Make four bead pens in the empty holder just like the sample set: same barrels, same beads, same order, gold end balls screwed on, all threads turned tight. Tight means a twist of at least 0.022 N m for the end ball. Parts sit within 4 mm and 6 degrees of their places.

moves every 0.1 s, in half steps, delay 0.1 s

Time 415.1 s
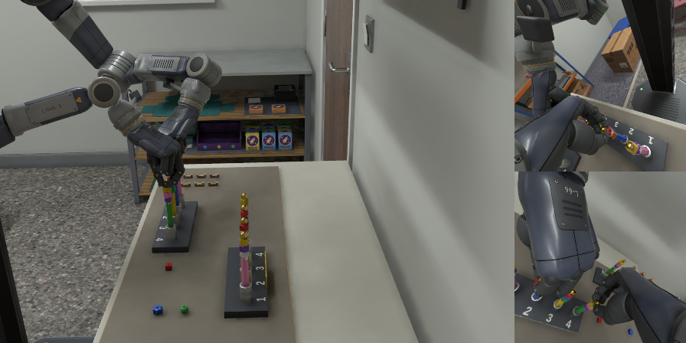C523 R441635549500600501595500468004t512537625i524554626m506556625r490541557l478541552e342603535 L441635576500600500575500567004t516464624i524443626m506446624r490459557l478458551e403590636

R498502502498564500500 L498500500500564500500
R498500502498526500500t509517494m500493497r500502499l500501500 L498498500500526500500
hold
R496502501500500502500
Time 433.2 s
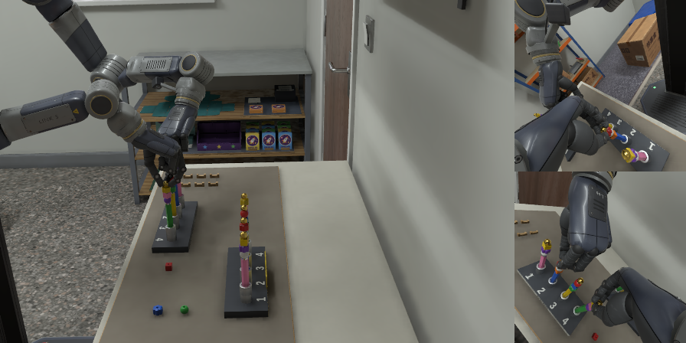C523 R440635549500600500594500535004t516536624i523550624m507559626r490541557l478541552e343605527 L441635577500600500536500593002t515464624i525443626m505450623r490457556l478458551e391597640

R498500498500438500500t500497500i500504500m500503500 L498500500500438500500t500503500i500497500m500496501
R498500500500420500500t500496500i500505500m500504500 L498500500500420498500t500504500i500496500m500495501
R498498500502412500500t500495500i500510501m500504500r500500502l501500502 L498498500500414498500t500506500i500493499m500490501r500502502l500501501
R498498498502410500500i501509501m500502500r500501505l501499505 L500498498500412500500t500504500i499495499m501490501r500502506l500502505
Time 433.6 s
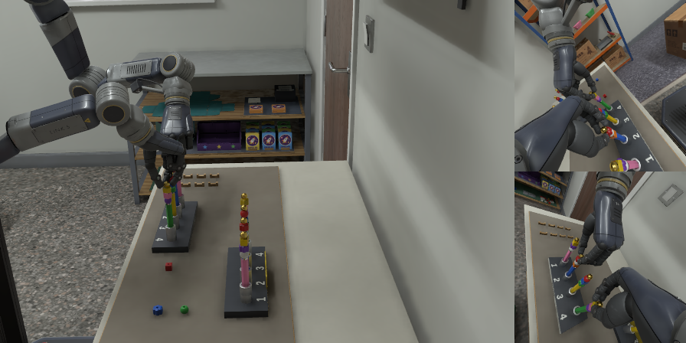C523 R440635549500600499561501579013t516532624i523555624m507564626r490540557l478540552e355607513 L441635577500600500482500598012t515468624i525438626m505445623r490458556l478459551e373604635

R498500498502412500500t499499500i501507501r500500505 L500498498500412500500t500501500i499498499m501493501r500500505l500501504
R498500500502412500500t499500500i501504500m500499499e600472411 L498498500502412500500m501497501r500500504l501502504
R498498500500410500500i500502500r500501504l500500502 L498500502502412500500m500499501r500500502l501501504
R498498500500412500500r500501503l500500502 L498500500502412498500r500500502l501501504
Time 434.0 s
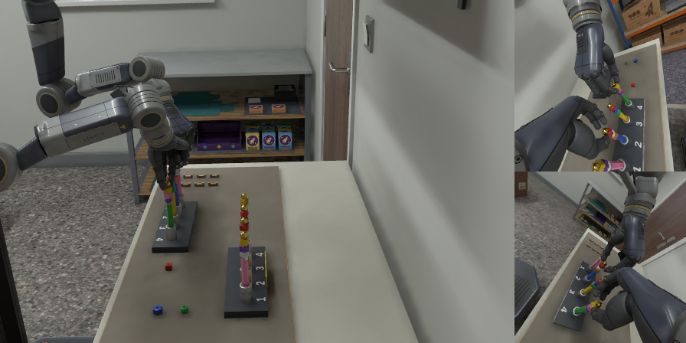C523 R440635548500600499497501600018t515530624i524563625m506563625r490540562l479539557e376602494 L441635577499600500424499565018t515469624i524436625m506437625r490459562l479461556e356607625

R498500502502414502500r500500502 L498500500502414498500r500500502
R498500500502420502500r500500502l500500502 L498500500500420498500r500500502
R500498500500448500500 L498498500500448498500r500500502l500500501
Rr500500501
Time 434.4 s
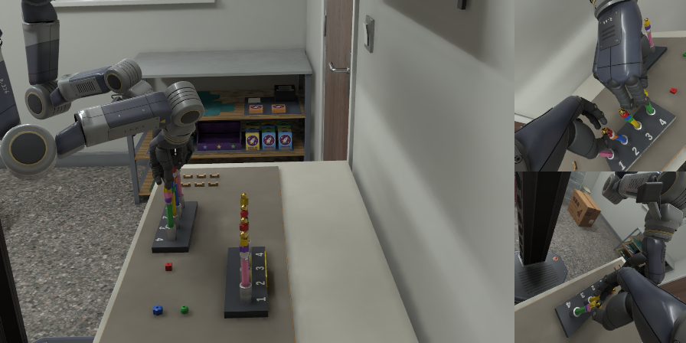C523 R440635548500600500445500583018t515530624i524563625m506563625r490541566l478539559e393593491 L441635577500600500401500515018t515469624i524436625m506437625r490459564l479461559e353607624

Lr500500501
Lr500501501
L496500499500500500500
R498500502500500500500
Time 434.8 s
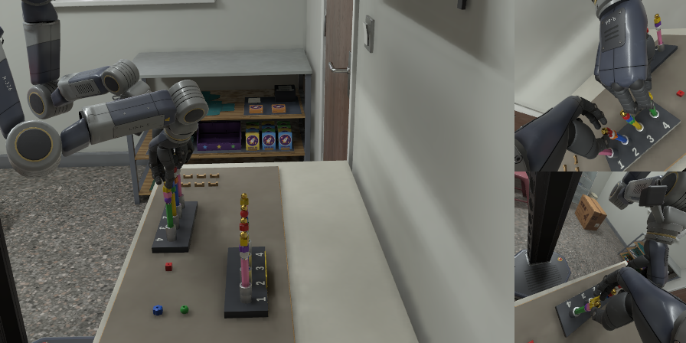C523 R440635548500600500444500583018t515530624i524563625m506563625r490541566l478539559e394593491 L441635577500600500401500514018t515469624i524436625m506437625r490460566l478461560e354607624

hold
hold
R498498498t500502500i500498500m500498500 L496498499t500499500i500502500m500502500
R501498496t500504500i500496500m500496500 L495498495t500496500i500504500m500505500
R501498496i500496500m500496500 Li500504500
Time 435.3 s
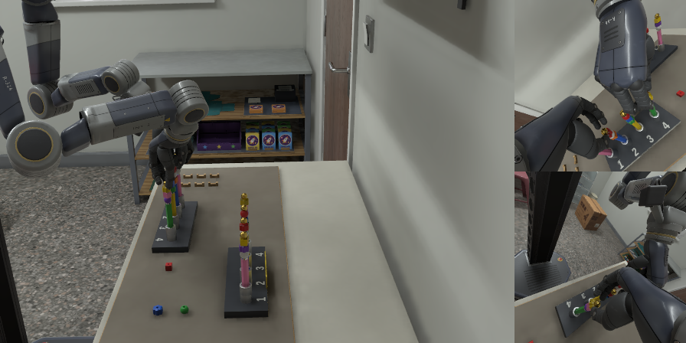C523 R440635548500600500444500583016t515531624i524562625m506563625r490541566l478539559e394593491 L441635576500600500401500514016t515469624i524437625m506438625r490460566l478461560e354607624

R498498500500504500500t500504500i500495500m500496500 L496500499500504500500i500505500m500505500
R497500504500514500500t500504500i500495500m500496500 L499500504500514500500t499497500i499505500m500505500
R495500505500530500500i500495500m500496500 L501500506500530500500t499502500i499505500m501500500
R495500503500550500500t500499500i500499500m500495500 L501500506500550500500i500505500m500499500
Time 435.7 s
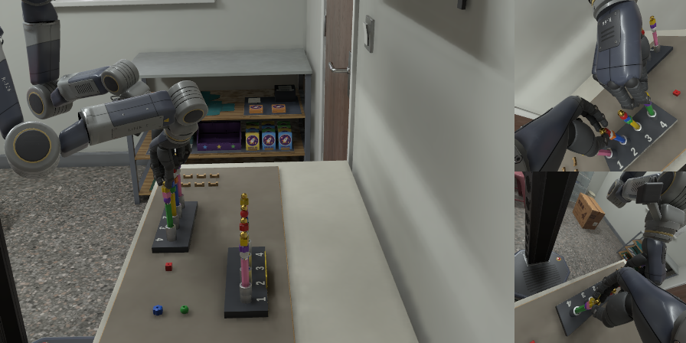C523 R441635548500600500451500587008t515535624i524557626m507558625r490541566l478539559e390595491 L441635576500600500402500522008t515466624i524443625m506443626r490460566l478461560e352607624

R496500501500568500500t501503499i500499499m500499499 L499498504500568500500t500501500i500505500
R498500502500576500500t501509497i499497498m500498498r500500499l501500499 L500498502500576500500m500501500
R500500502498576498500t502516495i499494498m499496497r500500497l501500497 L500498502500576500500t501493499i499502499m500504499
R498500502498576498500t503516495i498493498m499494497 L498500502498576500500t501488497i499503498m500507497r500500497l501499498e560496540
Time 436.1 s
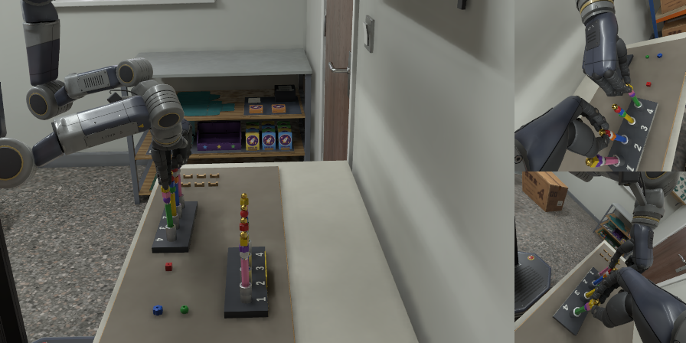C523 R440635548499600500501500600007t514535624i524556625m507557625r490541565l479539559e373603497 L441635576500600501426499567008t515468624i524448625m506442626r490460566l478461560e357607625

R498498502500576500500t503514496r500500497 L498500502498578500500t501484495i499504497m499508496
R498498500500576500500t504513496m500493497r500500497l501500498 L497500504500578500500t500486495i499505497r500500497l501499497
R498500500498576500500t505513496l501501498 L498500500500578500500t498487496r500500497l501500497
R498500502498576500500t507513496r500500497l500501498 L498500500500578500500t496488496i498507498
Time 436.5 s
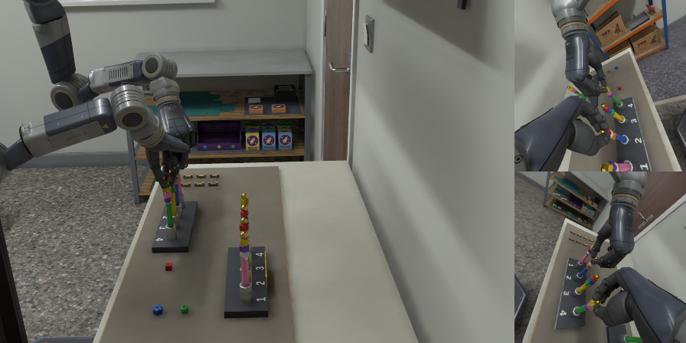C523 R440635548500600501556499583004t511537624i523554625m506558625r490540562l479539556e355607513 L441635577500600500475500597004t519464624i524447625m506443625r490460563l479460557e374604636

R498500502498576500500m499492497r500500497l500500498e437492574 L498498500500578502500r500500497l500500498
R498500500498576500500 L498498500500576502500t493489496m501506497r500500497l500500498
R498500500500572500500t509513496r500501497l500501498 L500500500500572500500
R498500500500544500500 L500500500500546500500t491490496i498507497m501503499r500499497l500499498
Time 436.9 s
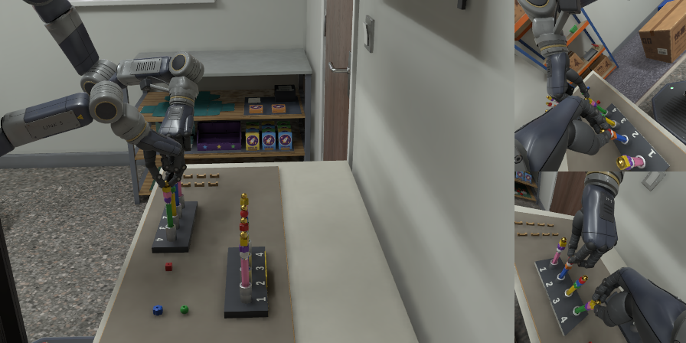C523 R440635549500600500592500538004t511537624i523554625m506558625r490540559l479540553e343605528 L441635577500600500533500595001t521463624i524448625m506446624r490460559l479460554e392596640

hold
R498500498498502500500t508513496i499497499m500490496r499501499l500501499
Rt503511496m500491496l500501499 Lt490490496r500499499l500499498
Rt502512496m500490495r499501499
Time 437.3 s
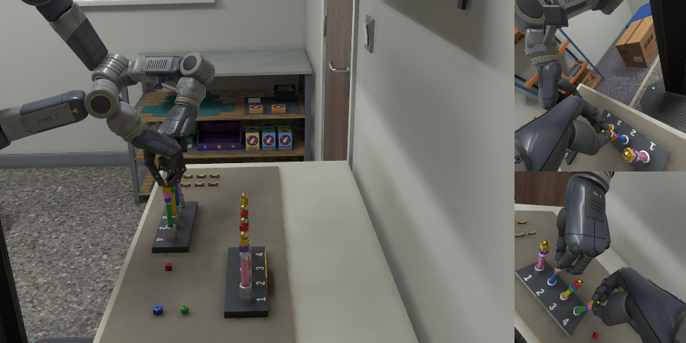C523 R440635549500600500596500526003t517538624i523553625m506559626r490542557l478541552e342604529 L441635577500600499545501589002t520463624i523448625m506446624r490459557l478459552e394595640

Rr500501499 L498500500502502500500
L498500500502512500500m500503500r499499499
L498500500500524500500
L498500500500528500500
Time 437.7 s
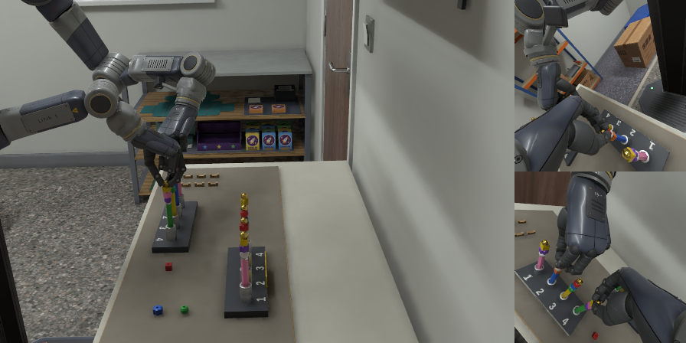C523 R440635549500600500596500526004t516538624i523553625m507559626r490543556l478542551e342604528 L441635577500600500550500586002t520463624i523448625m506446624r490458556l478459551e396593640

L496500499500528500500
L496500499500518500500
hold
Rt501511496
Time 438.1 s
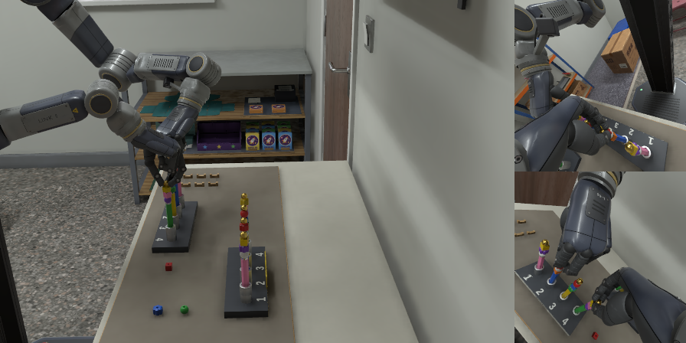C523 R440635549500600500596500527004t516538624i523553625m507559625r490543556l478542551e342604528 L440635577500600499563501578001t521463624i523447625m506446624r490458556l478458551e400592639

hold
Rt500509497i500498499m499492497 Lt494492498i499505498m500501500r500499500
Rt500503499i500499500m500497499 Lt497497499i500502499
Rt500499500i500501500m500501500 Lt500501500i500499500m500499500r500501500
R498500500t501498500i500503500m500502500 Lt499502500i500498500m500498500r500501500
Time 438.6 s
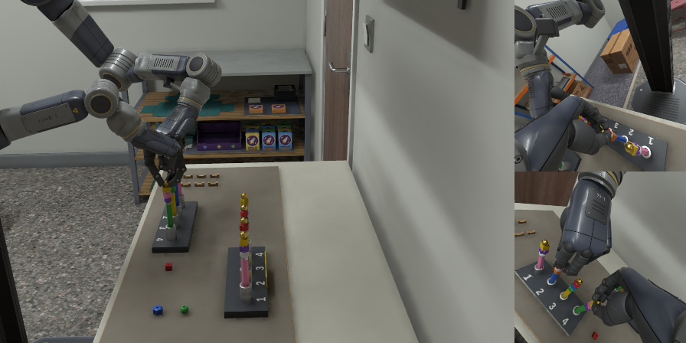C523 R440635549500600500596500526004t516537624i524553625m506559626r490543556l478542551e342604528 L440635577500600499563501578002t522464624i524447625m506446624r490457556l478458551e400592639

Rt501497500i500504500m500503500 Lt499504500i500497500m500496500
Rt501496500i500505500m500504500 L498500500t498505500i500496500m500495500
Rt499492500i501511500m500507499r500500503l501498502 Lt496510500i501487500m500489500r500500503l500501504
Ri500510500m500504499r500499504l500499503 Lt495507500i500489500r500501503l500501503
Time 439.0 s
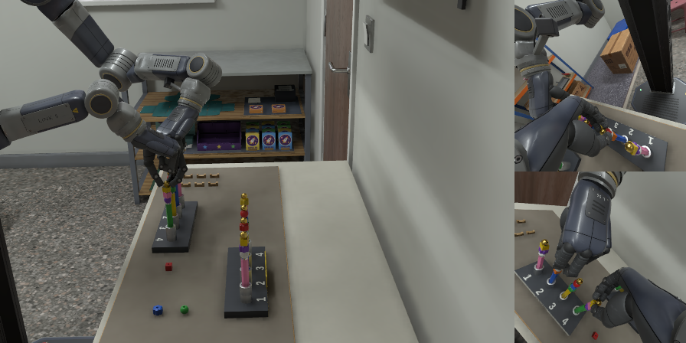C523 R440635548500600500596500526012t517533624i524558625m507563626r490543556l478542551e342604529 L441635577500600500563501577011t521468624i524443625m506441624r490458556l478459551e400592639

Ri500507501m500502500r500498507l501498506 Lt496503500i500492500r500501507l501502506
Rr500499504l500499505 Lt497500500i499498500m500498501l500500503
Rr500501504l500499502 Ll500500503
Rr500500502l500500502 Lr500500502l500500502
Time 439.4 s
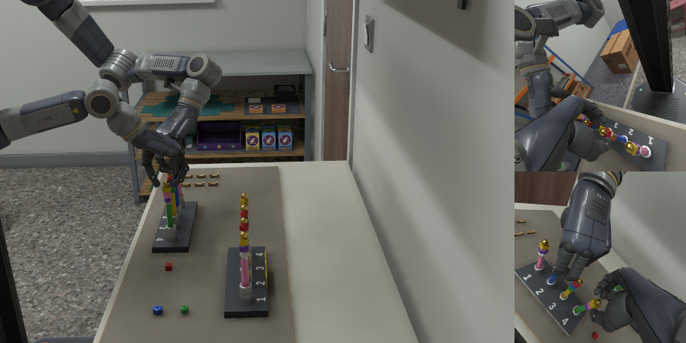C523 R440635549500600500596500526024t515527624i524566626m507567626r490541562l479539557e342604529 L440635577500600500563501577025t516473624i524433625m506433625r490459563l478460556e400592639

Rr500500502 Lr500500502
Lr500500502
Rr500499501l500500501 Lr500500502l501500501
Rr500499501 Ll501500501
Rl501500501
Rr500500501
hold
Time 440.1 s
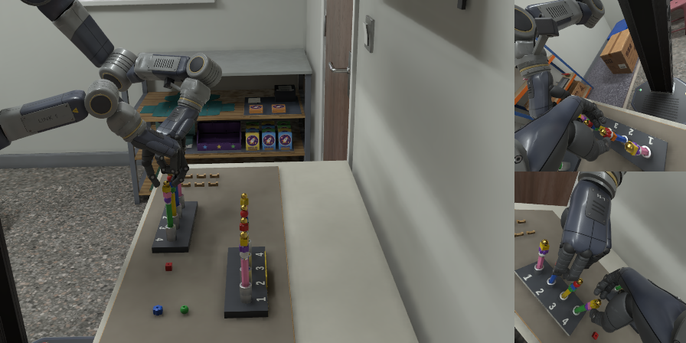C523 R440635549500600500596500526025t515527624i524566626m507567626r490540566l479539559e342604529 L440635577500600500563501577025t516473624i523434625m506433625r490459566l479460559e400592639

R498498500 L498496500
R498490498 L498488500
R501482494500502500500 L500478502
R512474482500504500500 L506464509502494498500
R524468468500508500500 L513454517502486500500
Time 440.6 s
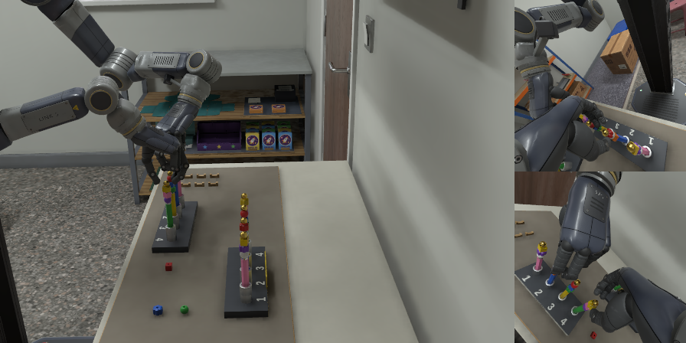C523 R442631547500600500597500525025t515527624i524566626m507567626r490540566l479539559e345606525 L441630577500600500562500579025t516473624i523433625m506433625r490459566l479460559e400591640

R542468449500512500500 L523454529500478500500
R553470435500516500500 L531460540500470500500
R561472424500518500500 L538464548500466500500
R563472422502518500500 L539466550500464500500
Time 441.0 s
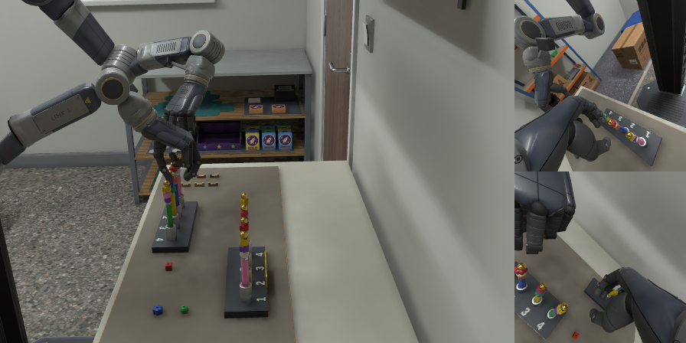C523 R453625533500600499599500514025t515527624i524566626m507567626r490540566l479539559e361606505 L448621586500600500544500590025t516473624i523434625m506433625r490459566l479460559e400590644

R560474430502518500500 L539468550500462500500
R550478440500516498500e553478447 L539468550500462500500
R535484456498512498500 L539466552500464500500
R522490470 L537466552500464498500e502486523
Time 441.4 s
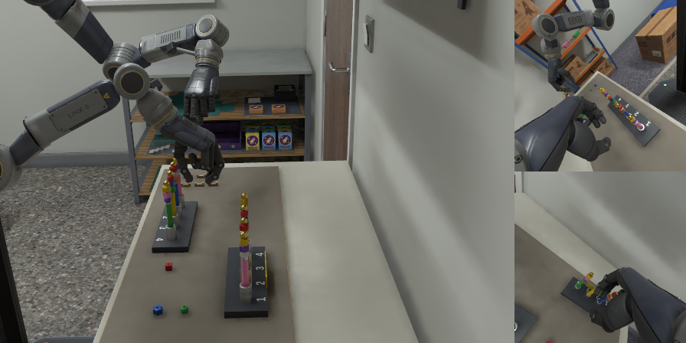C523 R465621520500600500600500502025t515527624i524566626m507567626r490540566l479539559e372602492 L458614597499600500517500599025t516473624i523434625m506433625r490459566l479460559e399589648

R510494488500502500500 L536468547500466498500e502486523
L533472543500468500500
L525480531500476500500
L515486519500486500500
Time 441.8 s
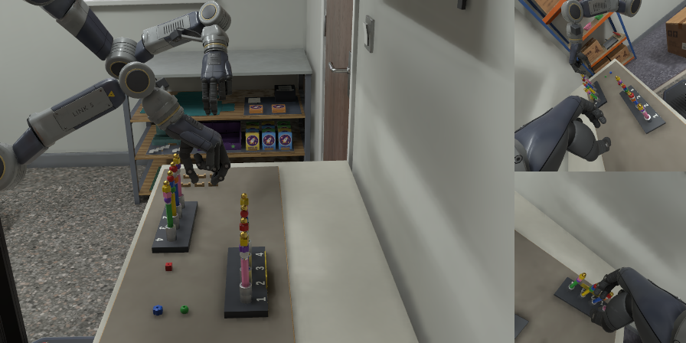C523 R466620518500600500600500501025t515527624i524566626m507567626r490540566l479539559e374601491 L465608606500600500493500600025t516473624i523434625m506433625r490459566l479460559e399586652

L504492509502494500500
hold
hold
L498500500
